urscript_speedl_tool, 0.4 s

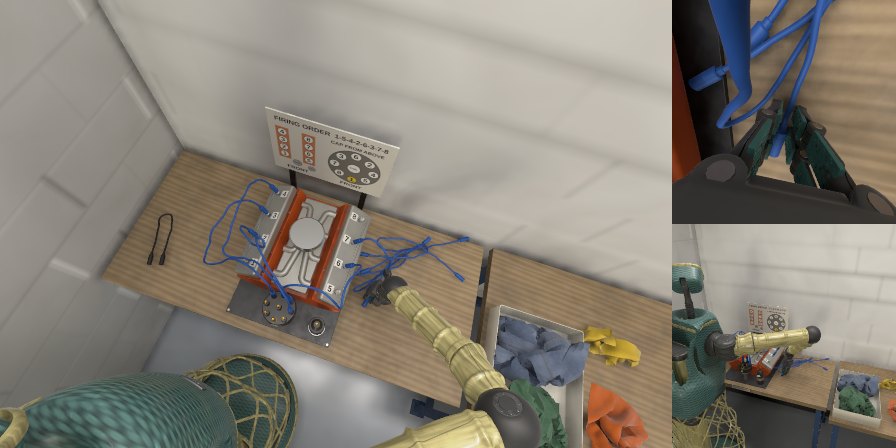R 214 1268 260, -17 98 11, 82 20 -53, 15. Base. Camera 1303, 6 91 40, 100 -6 0

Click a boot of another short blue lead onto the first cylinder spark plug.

speedl(in_tool([-0.002, -0.038, -0.200, -0.06, 0.09, 0.02]), a=5)
rq_move(254)
set_base([0.000, 0.000, 0.000])
